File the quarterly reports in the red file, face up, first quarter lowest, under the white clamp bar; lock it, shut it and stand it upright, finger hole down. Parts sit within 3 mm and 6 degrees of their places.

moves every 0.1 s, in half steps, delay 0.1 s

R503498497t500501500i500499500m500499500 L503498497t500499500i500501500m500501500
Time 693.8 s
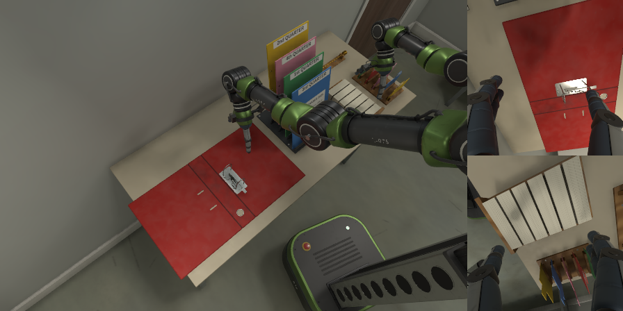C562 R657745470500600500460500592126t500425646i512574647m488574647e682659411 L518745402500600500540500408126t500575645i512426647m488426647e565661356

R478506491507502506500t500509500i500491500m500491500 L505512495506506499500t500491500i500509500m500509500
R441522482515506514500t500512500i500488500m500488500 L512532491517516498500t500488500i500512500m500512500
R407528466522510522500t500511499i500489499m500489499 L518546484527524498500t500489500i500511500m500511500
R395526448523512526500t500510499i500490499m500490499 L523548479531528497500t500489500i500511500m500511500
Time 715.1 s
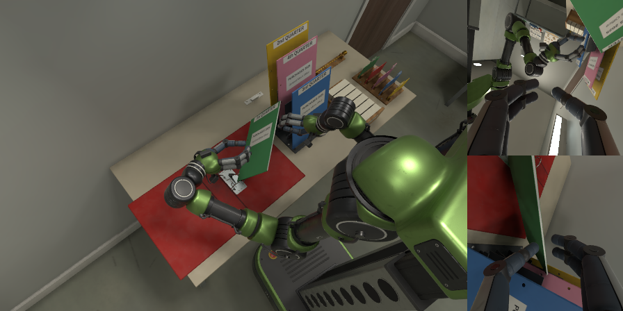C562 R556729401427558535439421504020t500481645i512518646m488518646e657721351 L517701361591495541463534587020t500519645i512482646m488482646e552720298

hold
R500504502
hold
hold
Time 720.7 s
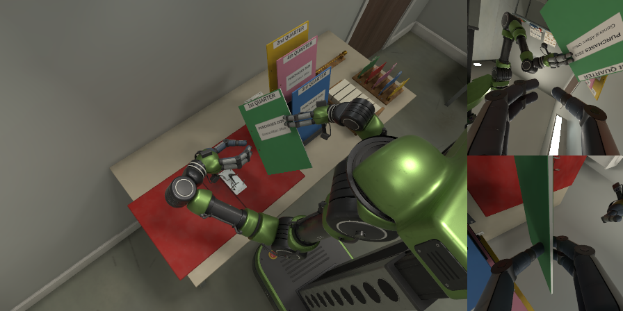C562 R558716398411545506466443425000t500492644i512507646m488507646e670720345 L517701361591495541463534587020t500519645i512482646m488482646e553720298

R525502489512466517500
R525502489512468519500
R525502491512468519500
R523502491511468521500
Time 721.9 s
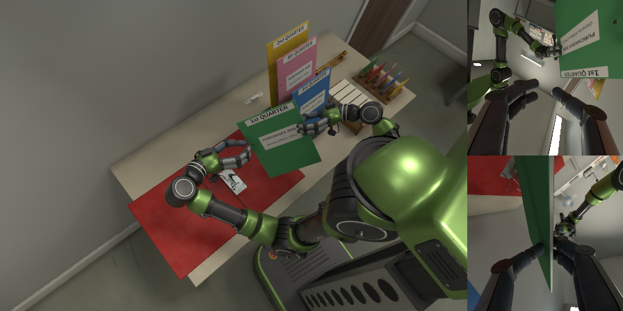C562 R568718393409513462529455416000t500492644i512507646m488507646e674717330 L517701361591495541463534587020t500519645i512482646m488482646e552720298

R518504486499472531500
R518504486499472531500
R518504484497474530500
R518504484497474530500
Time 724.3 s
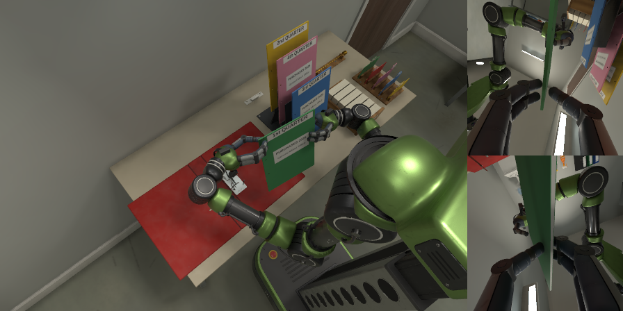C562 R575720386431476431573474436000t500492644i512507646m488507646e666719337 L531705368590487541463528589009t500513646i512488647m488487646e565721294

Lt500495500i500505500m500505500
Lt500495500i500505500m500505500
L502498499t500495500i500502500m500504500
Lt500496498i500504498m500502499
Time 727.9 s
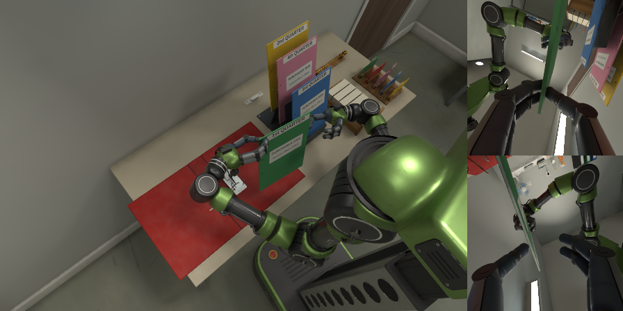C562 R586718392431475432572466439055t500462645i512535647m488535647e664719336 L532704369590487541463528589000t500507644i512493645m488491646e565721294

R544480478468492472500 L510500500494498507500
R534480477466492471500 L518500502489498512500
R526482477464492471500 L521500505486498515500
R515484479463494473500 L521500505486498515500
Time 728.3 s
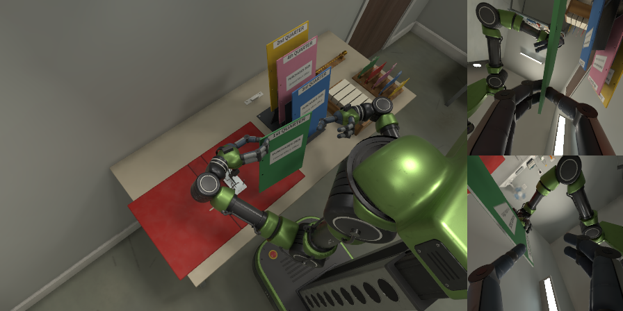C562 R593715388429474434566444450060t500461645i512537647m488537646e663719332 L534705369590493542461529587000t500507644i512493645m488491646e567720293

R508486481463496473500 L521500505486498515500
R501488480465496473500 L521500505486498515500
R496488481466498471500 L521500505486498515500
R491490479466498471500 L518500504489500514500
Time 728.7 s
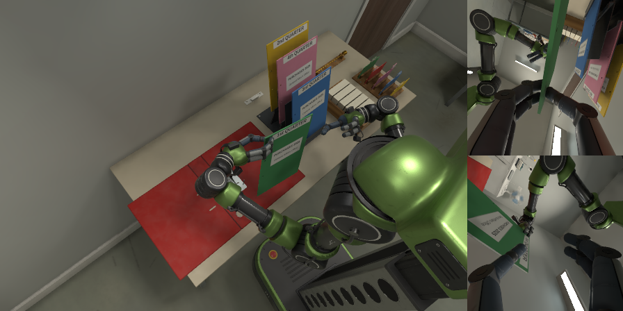C562 R594712385426472438557425466060t500461645i512537647m488537646e664718329 L537705370590506543457533584000t500507644i512493646m488491646e568720292

R486492480464500471500
R480494479463500473500 L504498499497500503500
R478496478463502473500
R476500478463504473500 Lt500473483m500528483
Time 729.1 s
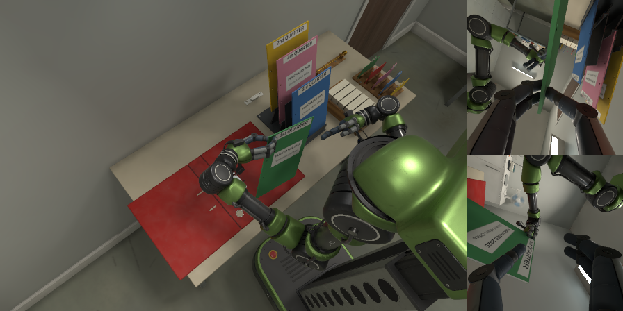C562 R592711382422472444543411484060t500461645i512537647m488537646e666717327 L539706371589512543455534583000t500507644i512493646m488491646e568720292

R477502476463506473500
R475504476463506473500
R475506474463506475500
R475508474463508475500
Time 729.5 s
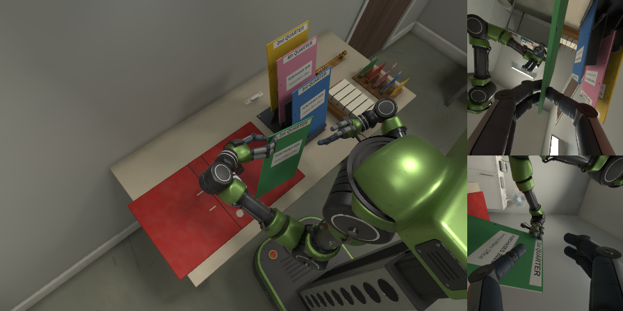C562 R588711379416474452529404501060t500461645i512537647m488537646e668717325 L539706371589512543455534583000t500507644i512493646m488491646e568720292

R478510472465508475500 L502500499
R480512471465510473500
R483514469465510475500
R485516470463512475500
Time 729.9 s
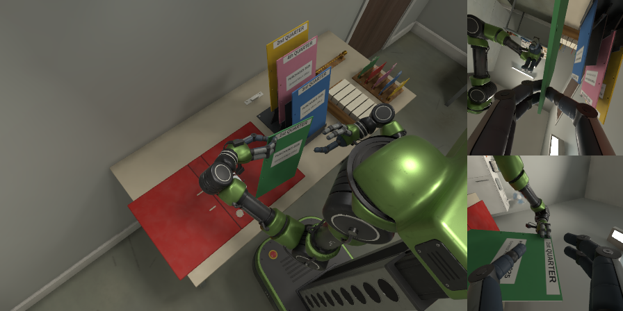C562 R583713375410478461515403521060t500461645i512537647m488537646e672715322 L539706371589512543455534583000t500507644i512493646m488491646e568720292

R488518471463512475500
R492518471463514475500
R496520472465514475500
R498522473465514475500
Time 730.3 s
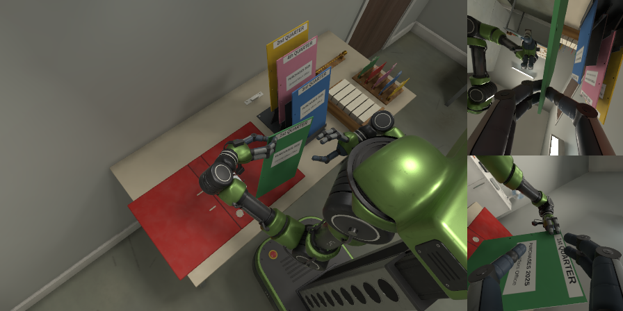C562 R580717370405485474502410544060t500461645i512537647m488537646e679712318 L539706371589512543455534583000t500507644i512493646m488491646e568720292

R500522475465514475500
R503524478465516475500 Lt500474484i500524488m500529482
R505524481465516475500
R508524481465518475500
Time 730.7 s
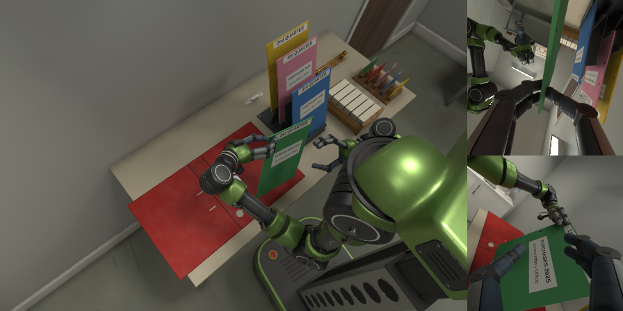C562 R580721366401496485494422562060t500461645i512537647m488537646e685710315 L539706371589512543455534583000t500507644i512493646m488491646e568720292

R508524481467516476500
R510524484467518476500
R511526488466518478500
R512526491464518477500
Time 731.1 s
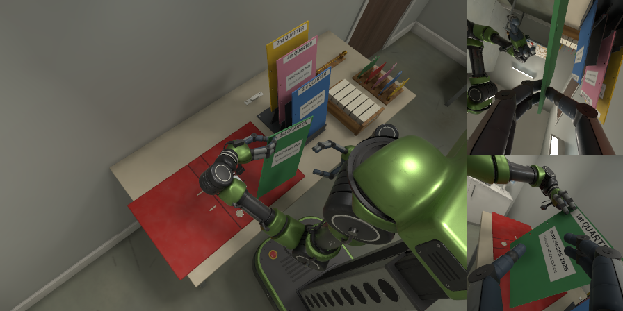C562 R581725364400506494491435575060t500461645i512537647m488537646e689708313 L539706371589512543455534583000t500507644i512493646m488491646e568720292

R510526494464518477500
R509524496465518475500
R509524498467518476500
R506524501467520476500
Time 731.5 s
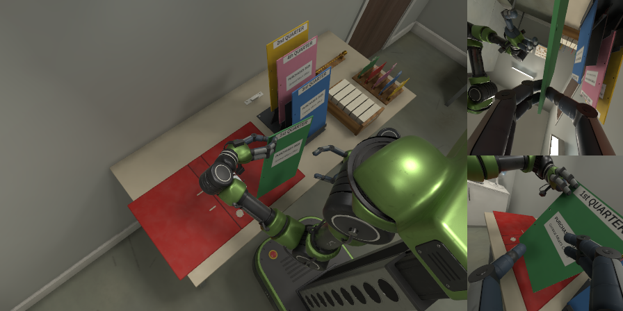C562 R583731363402522503492456589060t500461645i512537647m488537646e692706312 L539706371589512543455534583000t500507644i512493646m488491646e568720292

R501522504466520478500
R498522510464520477500
R495520513464518477500
R495518513472514481500
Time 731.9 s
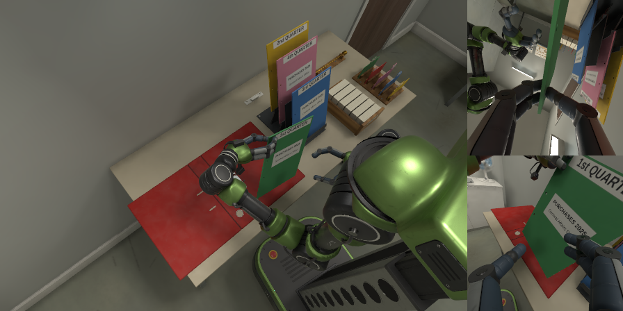C562 R583734364406534507498473596060t500461645i512537647m488537646e693706313 L539706371589512543455534583000t500507644i512493646m488491646e568720292

R496510507482508490500
R499504504493504496500
R500500500
hold
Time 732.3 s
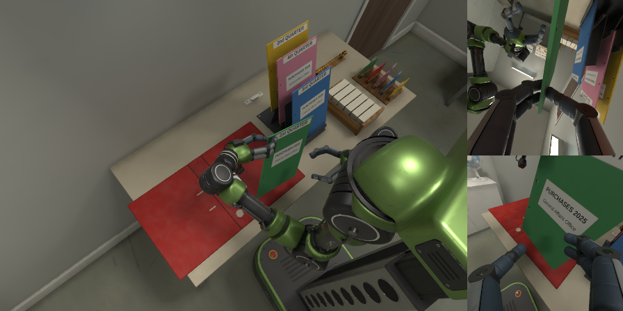C562 R583737366410543508502486599060t500461645i512537647m488537646e692707315 L539706371589512543455534583000t500507644i512493646m488491646e568720292

Lt500474485i500524487m500529481
L500500500
L498516508
L492532519498500500500
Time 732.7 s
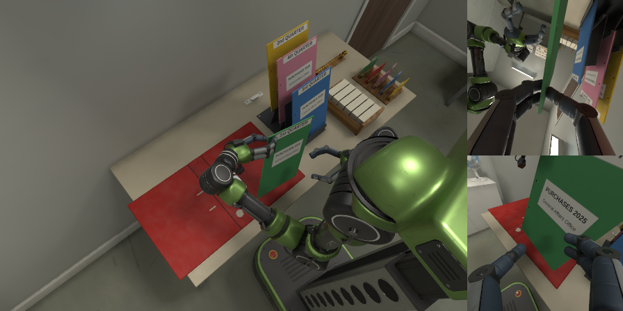C562 R583737366410543508502486599060t500461645i512537647m488537646e692707315 L539706371589512543455534583000t500507644i512493646m488492646e568720292

L473542537489498495500
L453544553481496493500
L435544565471494491500
L429548567467492490500
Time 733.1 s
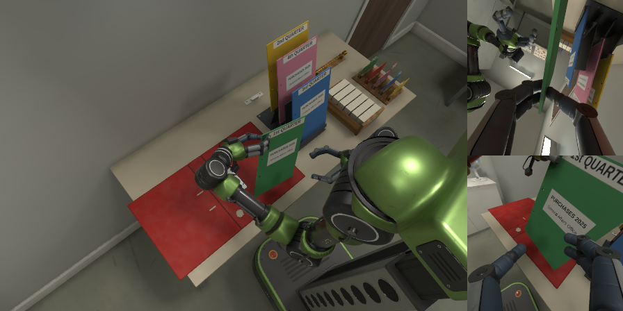C562 R583737366410543508502486599060t500461645i512537647m488537646e692707315 L532714379589513543455543579000t500507644i512493646m488492646e561720296

L427554567465488492500
L428560561465486494500
L434564554463484493500
L438566547463482491500
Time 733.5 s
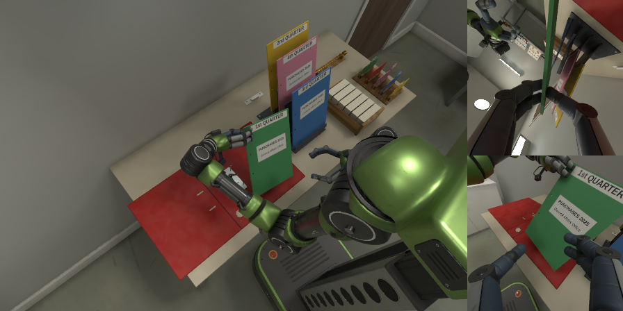C562 R582737366410543508502486599060t500461645i512537647m488537646e692707315 L521723389587517546454558567000t500507644i512492646m488493645e552719303

L444566538463482489500
L449566531464480487500
L453568526464482487500
L456570522466482488500t500473484i500525486m500526484
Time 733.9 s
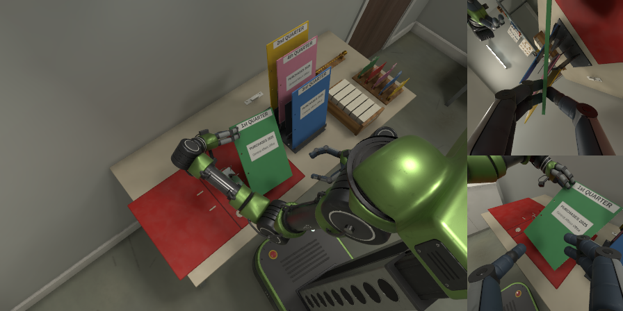C562 R582737366410543508502486599060t500461645i512537647m488537646e692707315 L510736396583521551453576545000t500508645i512492646m488493645e542717310

L459572519466482488500
L464574514464482487500
L467578509464484487500
L472580506464486485500
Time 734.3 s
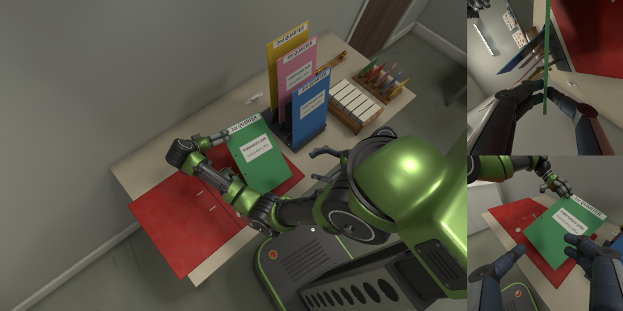C562 R582737366410543508502486599060t500461645i512537647m488537646e692707315 L503749399580525555457587523000t500508645i512492646m488494644e536714314

L475582500467488484500
L480580497470488481500
L483576494472490481500
L485566492475492484500
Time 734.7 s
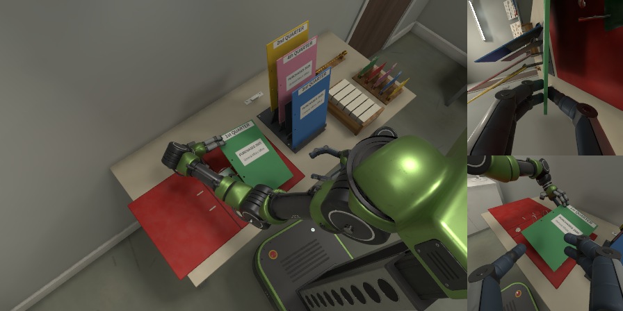C562 R582737366410543508502486599060t500461645i512537647m488537646e692707315 L498764399579526556467594504000t500508645i512492646m488494644e529710319

L491544494484494490500
Lt500472482i500526485m500524485
hold
hold
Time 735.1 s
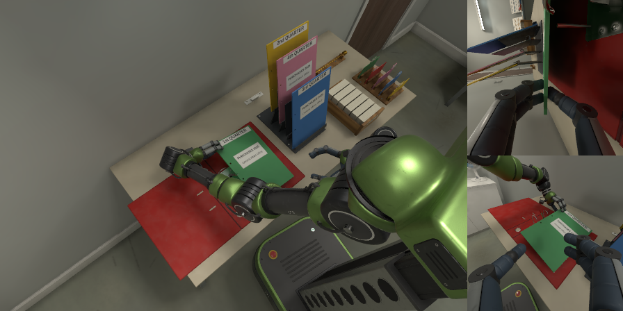C562 R582737366410543508502486599060t500461645i512537647m488537646e692707315 L497769399579526556471596496000t500508645i512492646m488494644e525707322

hold
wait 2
L506498499502502500500
L511496498
hold
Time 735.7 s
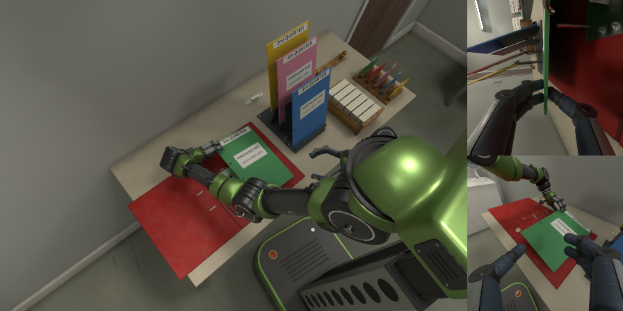C562 R582737366410543508502486599060t500461645i512537647m488537646e692707315 L497769399579526556471596496000t500508645i512492646m488494644e525708322

L507498497502502500500
L504498499
hold
Lm500524486
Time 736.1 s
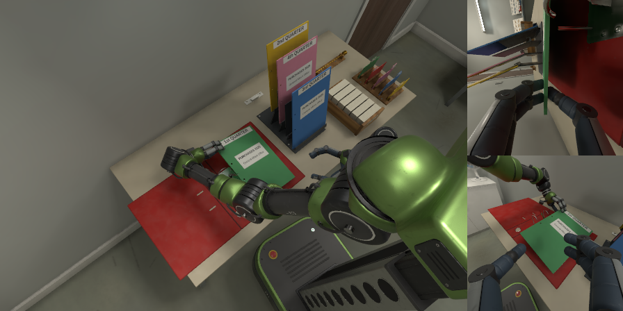C562 R582737366410543508502486599060t500461645i512537647m488537646e692707315 L498769399579525555471596498000t500508645i512492646m488494644e525708322

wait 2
L502500499502500499500
L504504501507502497500
L506506501509504496500
L504506501511504496500
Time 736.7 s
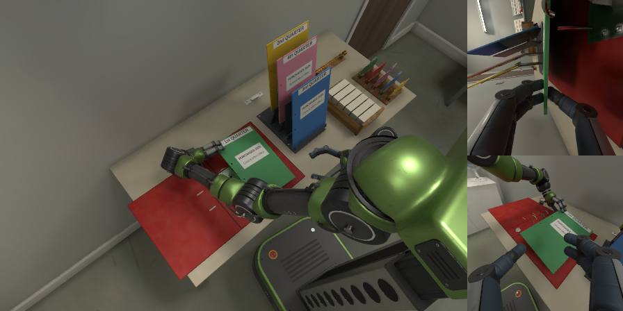C562 R582737366410543508502486599060t500461645i512537647m488537646e692707315 L499770399580524555472596499000t500508645i512492646m488494644e525707322

L499504496507498496500
L494504492504492499500i500527484m500523487
L494506492495492503500
L497512495486494509500
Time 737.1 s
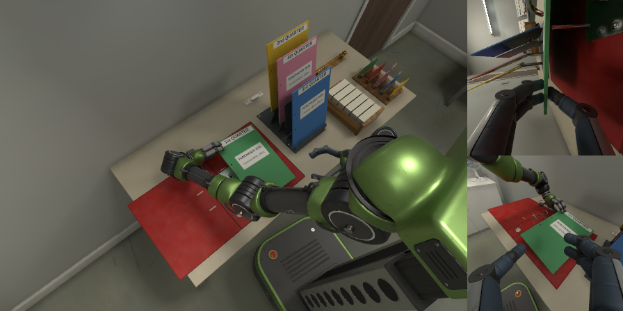C562 R582737366410543508502486599060t500461645i512537647m488537646e692707315 L498771398580519557475597503000t500508645i512492646m488494645e524707322

L500516498479496511500
L502518500476496513500
L502518500476498515500
L502516500476498515500
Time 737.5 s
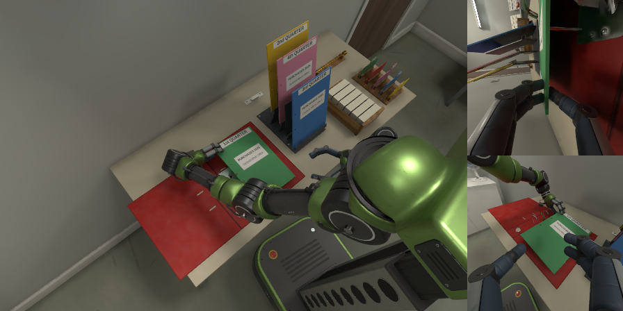C562 R582737366410543508502486599060t500461645i512537647m488537646e692707315 L498774398577529557470595493000t500508645i512492646m488494644e525708322

L502516500475498517500m500521488
L504514501478498515500
L504510501485500513500
Li500525486
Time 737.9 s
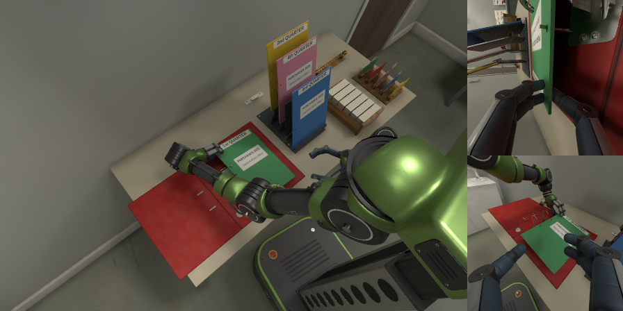C562 R582737366410543508502486599060t500461645i512537647m488537646e692707315 L498777398573543553462590479000t500509645i512493645m488495644e528709322

L500500498
hold
hold
L500498498494500509500t500483492i500513494m500511495
L500500498488500518500t500501500i500501500m500501500
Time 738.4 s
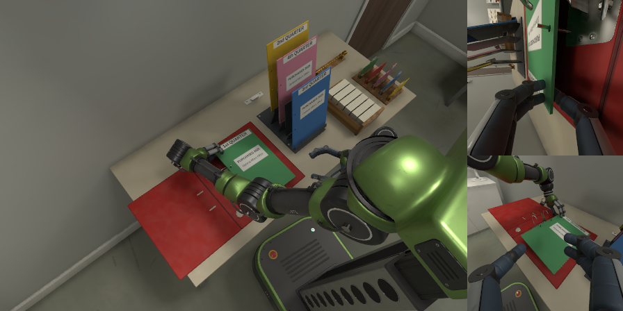C562 R582737366410543508502486599060t500461645i512537647m488537646e692707315 L498778398572547551460588476000t500510645i512493645m488495644e529709323

L499500498484498525500t500501500i500499500m500499500
L499500498483498527500t500502499i500497500m500497500
L499500496483498527500t500502499i500496500m500495500
L497498495484500525500t500506499i500491500m500490501
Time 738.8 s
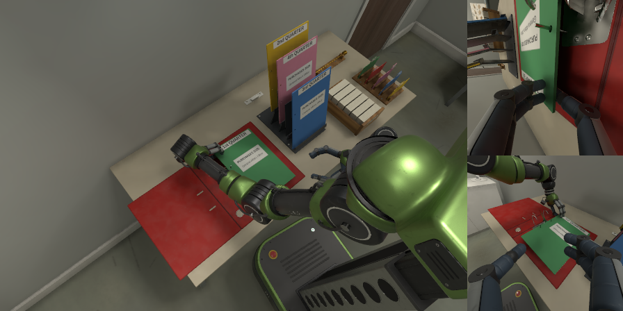C562 R582737366410543508502486599060t500461645i512537647m488537646e692707315 L497778398565560547449580468006t500514646i512491646m488493644e534711322

L487498487488500518500t500507499i500490500m500490501
L474496479t500506499i500493501m500493502
L469486476t500504499m500496501
L469470476500500502500m500498501
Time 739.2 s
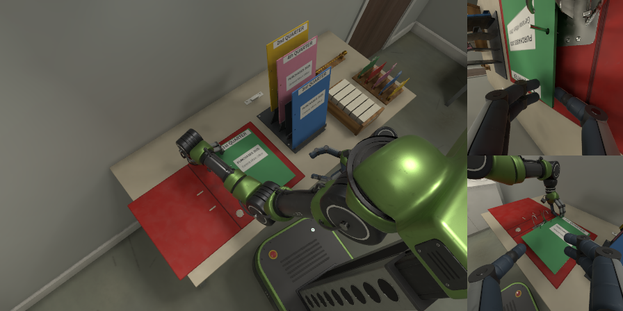C562 R583737366410543508502486599060t500461645i512537647m488537646e692707315 L494778396558569543442572463022t500522645i512482646m488483646e535712321

L476446480t500499500
L483424486t500497501i500503500m500502501
L494408499506502501500
L504402511514504503500t500496500i500502500m500502500
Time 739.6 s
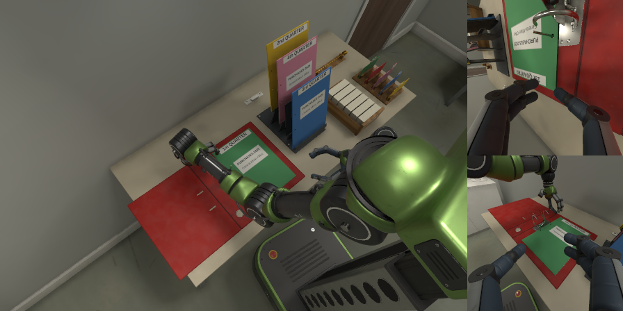C562 R582737366410543508502486599060t500461645i512537647m488537646e692707315 L490771393558570543441572463023t500522645i512482647m488482647e534712320

L516406526523508506500i500502499m500503499
L526412539532512505500t500493498i500506498m500506498
L534418549537514507500t500499500i500501500m500501500
L537418554541514510500i500498501m500498501
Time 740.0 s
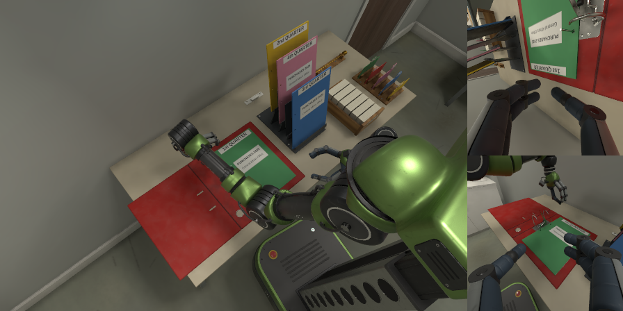C562 R582737366410543508502486599060t500461645i512537647m488537646e692707315 L492754398558565549437574476012t500516644i512487645m488487646e537713318

L539418554541512510500i500497501m500497501
L539418554541512510500
L539416552541512510500
L539416552543514510500
